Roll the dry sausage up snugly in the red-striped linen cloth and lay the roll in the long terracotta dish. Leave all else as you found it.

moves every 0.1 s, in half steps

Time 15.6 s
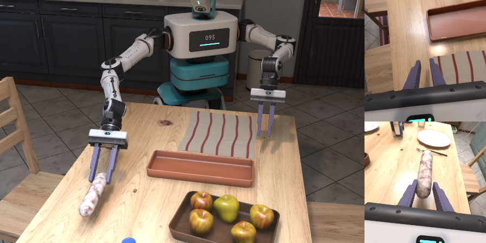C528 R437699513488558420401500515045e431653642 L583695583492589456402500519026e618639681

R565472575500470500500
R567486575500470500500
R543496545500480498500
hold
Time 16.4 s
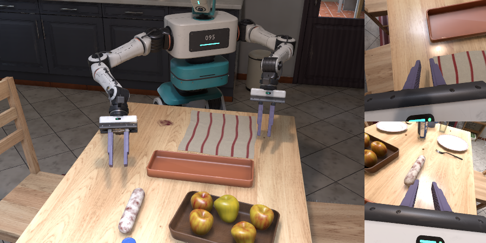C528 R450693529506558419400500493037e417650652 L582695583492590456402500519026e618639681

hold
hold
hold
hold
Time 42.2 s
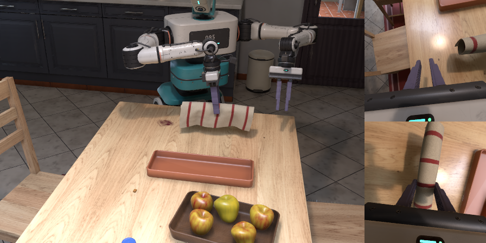C528 R541690623515598488483491402048e456634631 L607687620492589456402500519024e651634713

R469498394490502500500
R468498397490502500500
R468500397490500502500
R469500394490500502500e500498500
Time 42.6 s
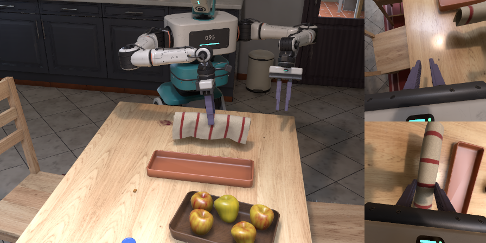C528 R533690597514597481482483403048e453636632 L607687620492589456402500519024e651634713

R470502396490500502500e506496499
R468504399490502502500e510500498
R471508404490502500500e510506498
R478510423492500500500e512506497
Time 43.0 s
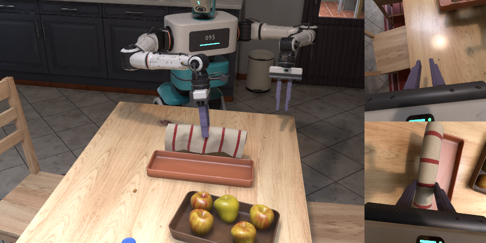C528 R526692574513596475482477404048e455636631 L607687620492589456402500519024e651634713

R483510446492500502500e510504498
R492504473
hold
hold
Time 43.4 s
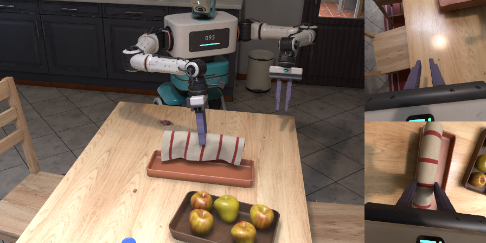C528 R524694567512595472482474405048e456637631 L607687620492589456402500519024e651634713

hold
R500498500
hold
hold
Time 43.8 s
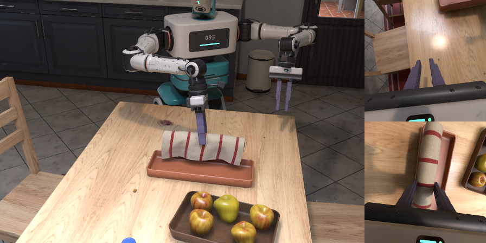C528 R523694567512595472482474405048e456637631 L607687620492589456402500519024e651634713

hold
hold
hold
hold
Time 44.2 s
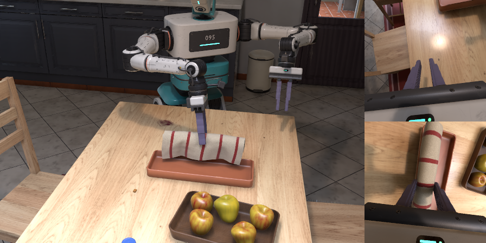C528 R524694567512595472482474405048e456637631 L607687620492589456402500519024e651634713

hold
hold
hold
hold
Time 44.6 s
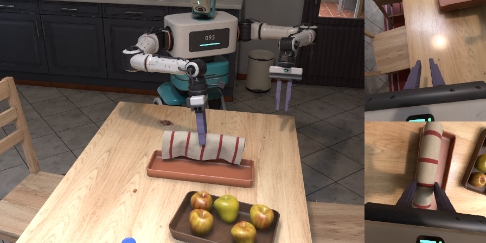C528 R524694567512595472482474405048e456637631 L607687620492589456402500519024e651634713

hold
hold
hold
hold
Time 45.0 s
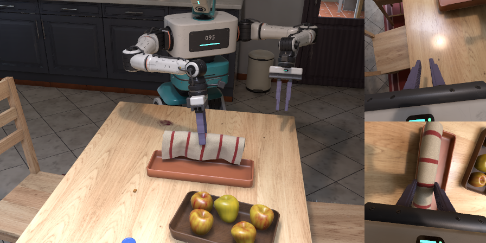C528 R524694567512595472482474405048e456637631 L607687620492589456402500519024e651634713

hold
hold
hold
hold
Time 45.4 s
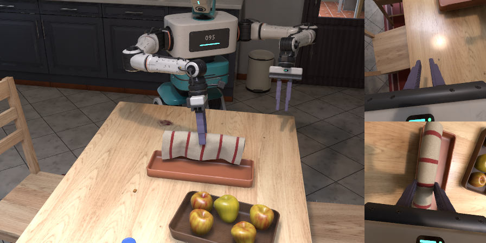C528 R524694567512595472482474405048e456637631 L607687620492589456402500519024e651634713

hold
R500518490
R497540478
R494548466
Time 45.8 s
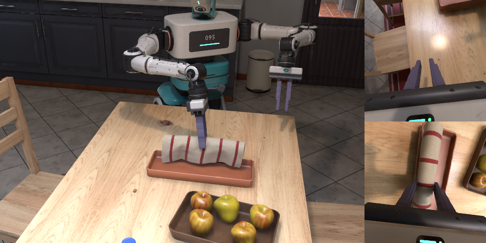C528 R523698565512595472482474405048e458639631 L607687620492589456402500519024e651634713

R492542457
R492540455
R492540457
R495540468
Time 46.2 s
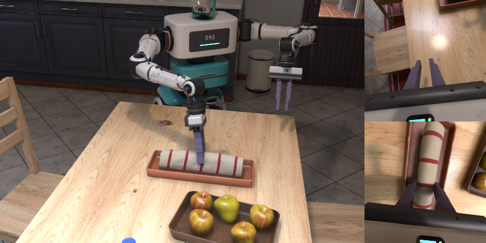C528 R522708555512595472482475405048e464643630 L607687620492589456402500519024e651634713

R497536480500500500513
R498522490
hold
hold
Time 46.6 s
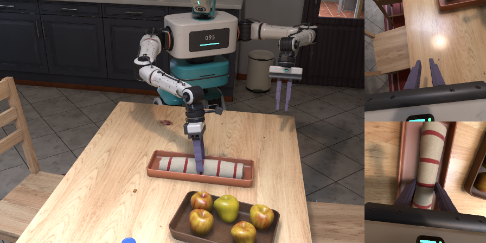C528 R521713552512595472482475405062e467646630 L607687620492589456402500519024e651634713

hold
hold
hold
hold
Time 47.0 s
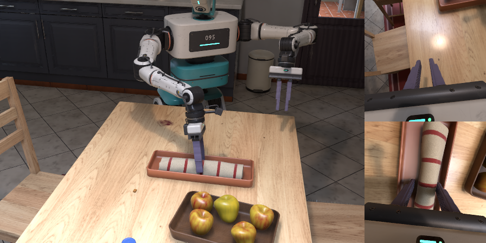C528 R521713552512595472482474405061e467646630 L607687620492589456402500519024e651634713

hold
hold
R497478507
R495452514
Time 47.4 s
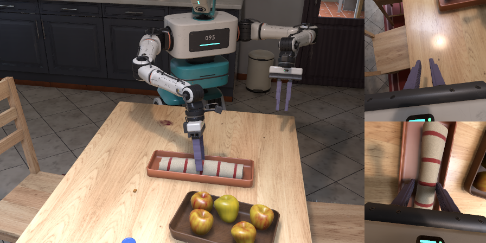C528 R521710553512595472482474405061e466645630 L607687620492590456402500519024e651634713

R493432524e467462501
R494426534500500500508
R498426552
R502432569500500500515
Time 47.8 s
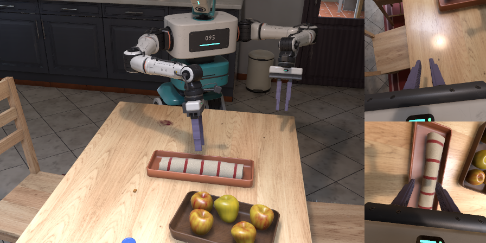C528 R520694563512595471482474405061e457638631 L607687620492589456402500519024e651634713

R506438577
R508444576502500500513
R507458564
R505470548
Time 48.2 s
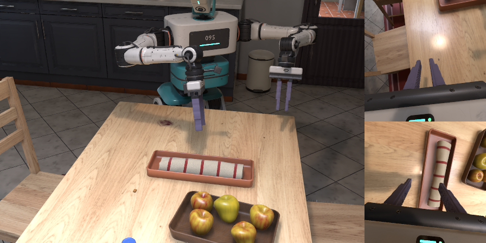C528 R521683578512595471482474405080e449633633 L607687620492589456402500519024e651634713

R504484524
R502494508
hold
R500502500
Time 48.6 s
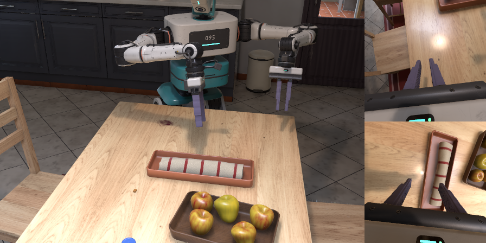C528 R521681580512595472482474405080e449632633 L607687620492589456402500519024e651634713

hold
hold
hold
hold
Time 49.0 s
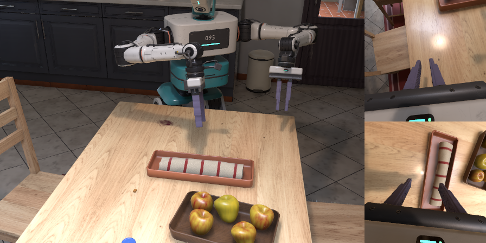C528 R521682580512595472482474405080e449632633 L607687620492589456402500519024e651634713

hold
hold
hold
hold
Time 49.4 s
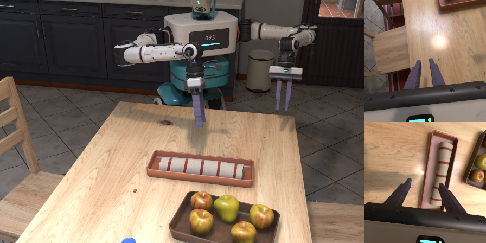C528 R521682580512595472482474405080e449632633 L607687620492589456402500519024e651634713

done
